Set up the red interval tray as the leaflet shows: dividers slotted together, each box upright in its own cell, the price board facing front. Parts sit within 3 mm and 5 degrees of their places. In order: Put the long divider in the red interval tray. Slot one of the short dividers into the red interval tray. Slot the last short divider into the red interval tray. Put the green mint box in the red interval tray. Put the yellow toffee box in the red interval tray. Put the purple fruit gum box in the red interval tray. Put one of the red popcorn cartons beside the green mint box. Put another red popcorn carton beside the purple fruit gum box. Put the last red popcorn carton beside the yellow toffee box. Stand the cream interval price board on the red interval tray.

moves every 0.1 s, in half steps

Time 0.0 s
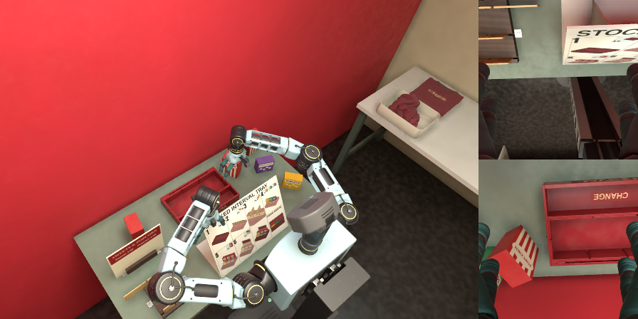C551 R520822489500600500421500439112t519434631i519566631m481566631r481434631e595779475 L493807404500600500579500562111t519566631i519434631m481434631r481566631e468765333

R503498500 L503498500
R504496498 L503496500
R504486498e496488499 L503486500e500486503
R503472497e497472500 L503472497e499472502
R503456497e496456499 L503456497e499456502
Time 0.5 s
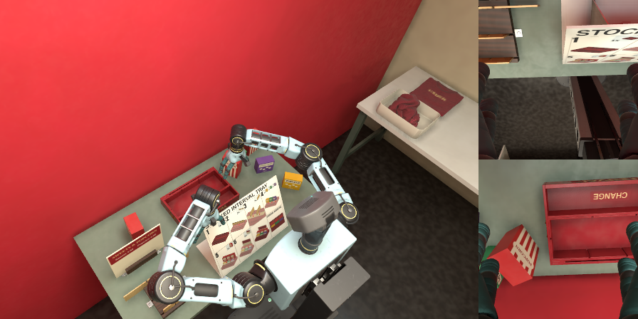C551 R520820489500600500421500439112t519434631i519566631m481566631r481434631e595777475 L493805404500600500579500562111t519566631i519434631m481434631r481566631e468763333

R504442498e496446499 L503442497e500446503
R503430500e495440496 L504430498e502440504
R503432500e495440496 L503432500e502440504
R503438500e495444496 L503438500e502444504
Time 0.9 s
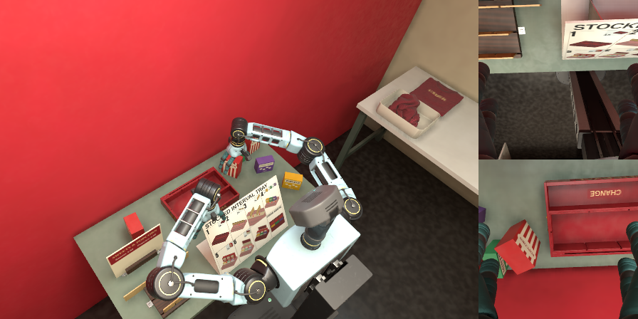C551 R520810489500600500421500439112t519434631i519566631m481566631r481434631e595767475 L493795404500600500579500562111t519566631i519434631m481434631r481566631e468754333

R503448500e496450499 L503448500e500448503
R503450500e497450500 L503448500e500448503
R503448497e497450500 L503448500e499448504
R503446497e497448500 L503444500e500446503
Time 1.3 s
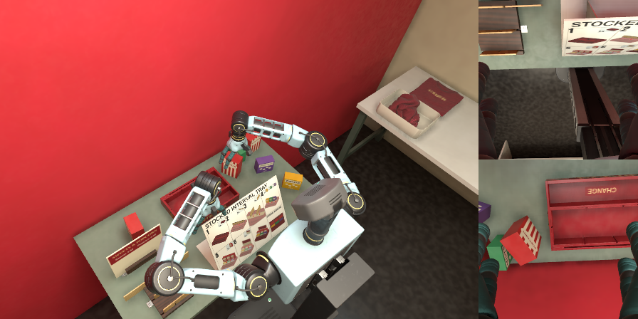C551 R520801489500600500421500439112t519434631i519566631m481566631r481434631e595759475 L493786404500600500579500562111t519566631i519434631m481434631r481566631e468745333

R504446498e497448500 L504446498e500446503
R504444498e497446497 L504446498e500446503
R504448498e496448499 L504448498e500448503
R503448500e496450499 L501448498e500450503
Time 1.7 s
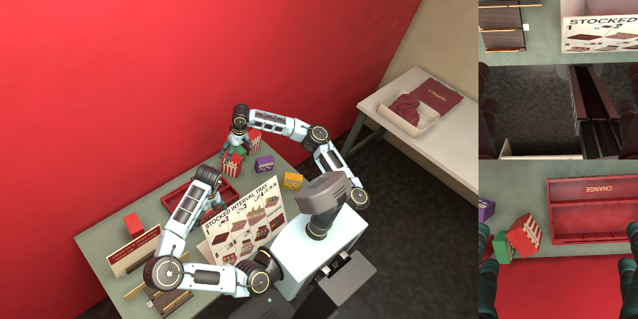C551 R520792489500600500421500439112t519434631i519566631m481566631r481434631e595750475 L493777404500600500579500562111t519566631i519434631m481434631r481566631e468736333

R503454500e497452500 L501452498e499450502
R503464500e499458502 L503462500e499454502
R504478498
hold
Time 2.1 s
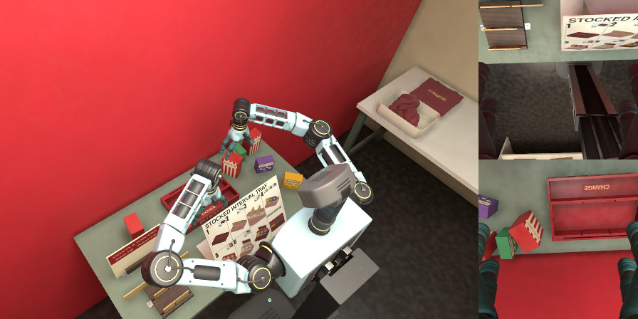C551 R520786489500600500421500439112t519434631i519566631m481566631r481434631e595742475 L493770404500600500579500562111t519566631i519434631m481434631r481566631e468729333

hold
hold
hold
L503498497 B504495501
B513486502
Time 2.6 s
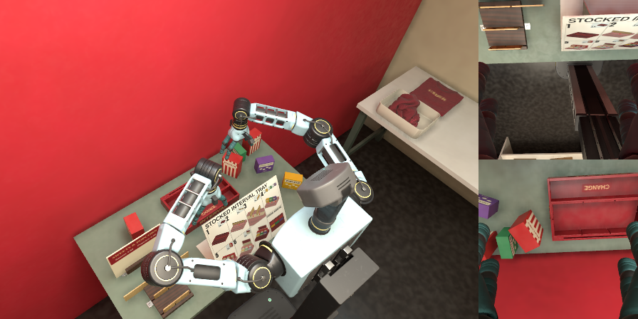C551 R520785490500600500421500439112t519434631i519566631m481566631r481434631e595742476 L493770404500600500579500562111t519566631i519434631m481434631r481566631e469728334

R505500504 B523477504
B530469505
B536462506
B540457506
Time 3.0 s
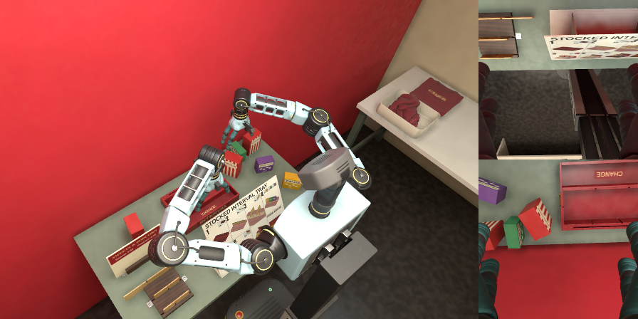C551 R521785507500600500422500437112t519434631i519566631m481566631r481434631e596742494 L495770421500600500578500563111t519566631i519434631m481434631r481566631e472728351

B542457506
B540459507
B536463506
B529469505
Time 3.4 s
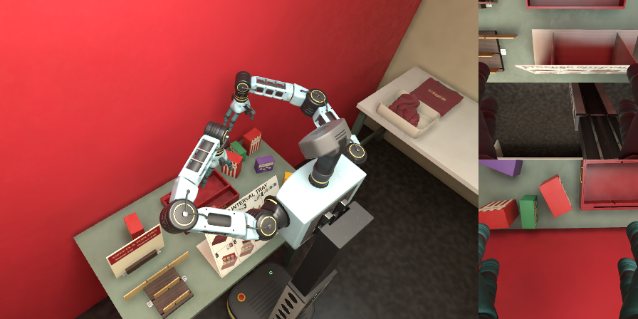C551 R522786532500600500423500436112t519434631i519566631m481566631r481434631e597742519 L498770446500600500576500565111t519566631i519434631m481434631r481566631e475728372

B521478503
B512487502
hold
hold
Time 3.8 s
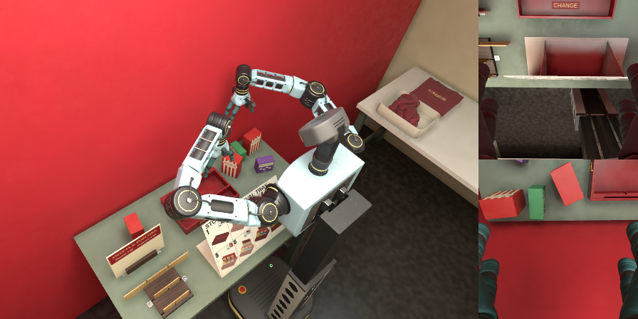C551 R522786540500600499424500435112t519434631i519566631m481566631r481434631e598742529 L499770454500600500576500565111t519566631i519434631m481434631r481566631e477729380

hold
hold
hold
hold
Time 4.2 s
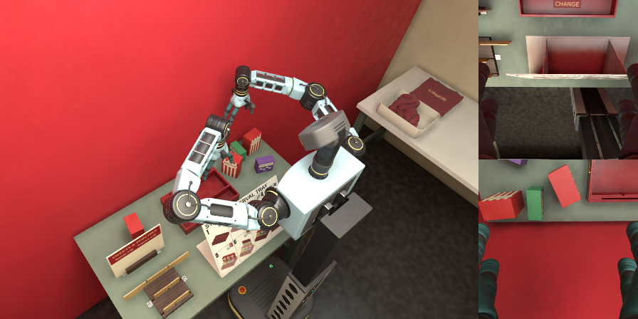C551 R522785538500600500424500435112t519434631i519566631m481566631r481434631e597742528 L498770452500600500576500565111t519566631i519434631m481434631r481566631e477728380

hold
hold
hold
hold
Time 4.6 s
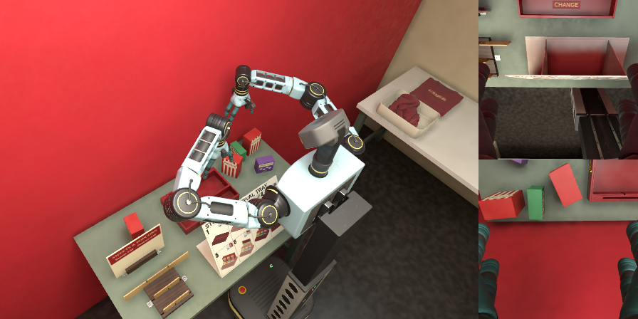C551 R522785539500600500424500435112t519434631i519566631m481566631r481434631e597742528 L499770453500600500576500565111t519566631i519434631m481434631r481566631e477728380

hold
hold
hold
R506506497501494501500 L498508493500496500500t500489500i500511500m500511500r500489500
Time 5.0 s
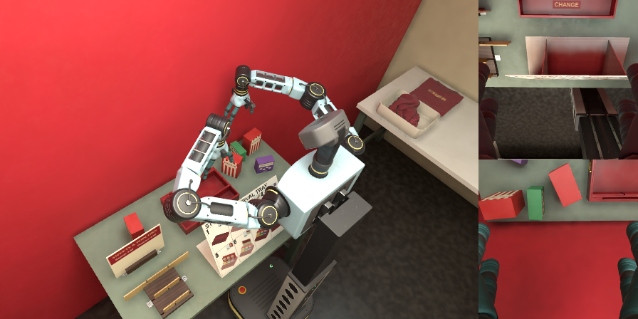C551 R522785539500600500424500435112t519434631i519566631m481566631r481434631e597742528 L498770453500600500576500565111t519566631i519434631m481434631r481566631e477728380

R508514494501488501500 L492518485500490500500t500488500i500512500m500512500r500488500
R510526490503478503500 L484534471500482500500t500489500i500511500m500511500r500489500
R511534488503470503500 L475546463500476500500t500489499i500511499m500511499r500489499
R512542487503462503500 L468558456500470500500t500489500i500511500m500511500r500489500
